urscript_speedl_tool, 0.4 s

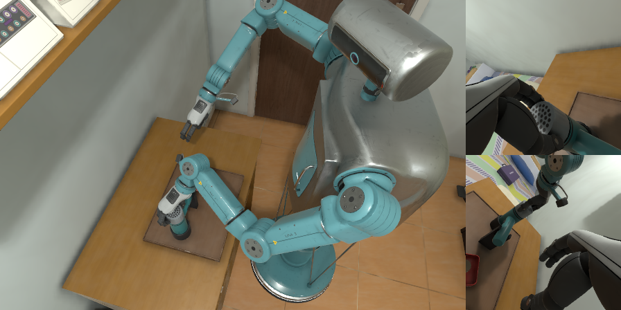R -147 850 691, -31 95 -3, -48 -18 -86, 63, tips 15 8 125, 21 86 126, 4 85 126. L -198 927 407, -1 100 1, 72 0 70, 49, tips 15 -14 124, 20 -78 125, 4 -79 125. Base. Camera 1107, 0 82 57, 100 0 0

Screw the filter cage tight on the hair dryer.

speedl(in_tool([0.000, 0.000, 0.000, 0.00, 0.00, 0.00]), a=5) # right
rq_move(88) # right
set_thumb([0.000, 0.000, 0.000]) # right
set_index([0.000, 0.000, 0.000]) # right
set_middle([0.000, 0.000, 0.000]) # right
speedl(in_tool([-0.001, 0.001, 0.006, -0.01, 0.02, 0.57]), a=5) # left
rq_move(165) # left
set_thumb([0.000, 0.000, 0.000]) # left
set_index([0.000, 0.000, 0.000]) # left
set_middle([0.000, 0.000, 0.000]) # left
set_base([0.000, 0.000, 0.000])
